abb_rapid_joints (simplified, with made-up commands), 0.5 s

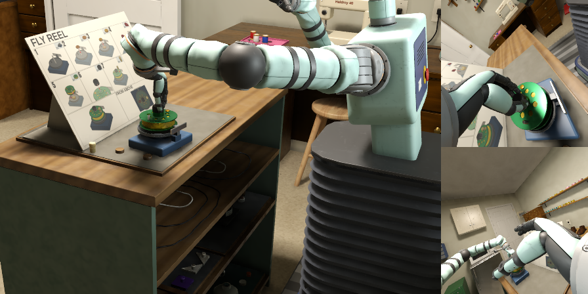R joints 43 43 4 133 -95 56 -139, 383 -82 332, -33 93 -14, 85 36 40, 81, tips 13 -10 103, 18 89 104, 3 90 105. L joints 85 85 -72 87 153 -78 -38, 534 318 117, 0 1 -100, -27 96 1, 19, tips 21 -25 104, 19 -56 105, 5 -57 105. Torso joints 188. Camera -154 1488 601, 37 -84 -40, -91 -42 3
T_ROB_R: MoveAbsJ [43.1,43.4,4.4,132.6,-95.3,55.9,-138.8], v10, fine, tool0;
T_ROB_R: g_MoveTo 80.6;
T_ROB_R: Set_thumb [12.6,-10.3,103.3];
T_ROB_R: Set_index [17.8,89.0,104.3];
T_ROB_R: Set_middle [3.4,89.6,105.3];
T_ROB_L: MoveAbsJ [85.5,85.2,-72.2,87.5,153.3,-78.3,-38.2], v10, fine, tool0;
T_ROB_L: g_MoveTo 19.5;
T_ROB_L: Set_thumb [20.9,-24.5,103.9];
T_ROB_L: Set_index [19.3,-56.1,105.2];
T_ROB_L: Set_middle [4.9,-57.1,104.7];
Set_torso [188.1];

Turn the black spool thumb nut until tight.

T_ROB_R: MoveAbsJ [43.1,43.3,4.3,132.3,-95.1,55.9,-139.2], v10, fine, tool0;
T_ROB_L: MoveAbsJ [85.6,79.2,-70.4,78.1,162.2,-94.4,-48.1], v80, fine, tool0;
T_ROB_L: g_MoveTo 2.1;
T_ROB_L: Set_thumb [13.3,-29.4,102.7];
T_ROB_L: Set_index [19.2,-52.9,104.1];
T_ROB_L: Set_middle [5.3,-53.1,103.6];
